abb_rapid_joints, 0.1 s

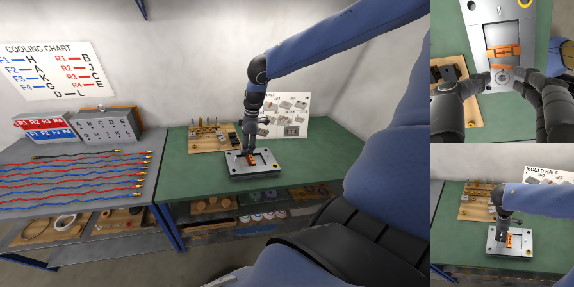R joints -24 129 16 132 -56 18 1, 541 -424 135, -1 1 -100, -87 50 1, 37, tips 0 -30 176, 15 29 178, -15 30 178. Torso joints 665. Base. Head -27 40. Camera 130 -47 610, 68 -34 -65, -45 -89 0
MoveAbsJ [-24.2,129.2,16.2,131.6,-56.4,18.1,0.7], vmax, fine, tool0;
g_MoveTo 37.2;
Set_thumb [0.0,-30.3,175.7];
Set_index [15.2,29.3,177.8];
Set_middle [-15.2,29.5,177.8];
Set_torso [664.8];
Set_base [0.0,0.0,0.0];
Set_head [-26.9,40.0];

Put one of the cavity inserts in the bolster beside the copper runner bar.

MoveAbsJ [-24.1,128.0,14.6,134.5,-56.0,15.7,-6.8], vmax, fine, tool0;
g_MoveTo 22.6;
Set_thumb [0.0,-3.9,165.5];
Set_index [15.2,7.1,170.3];
Set_middle [-15.2,7.4,170.3];
Set_base [0.0,0.1,0.0];
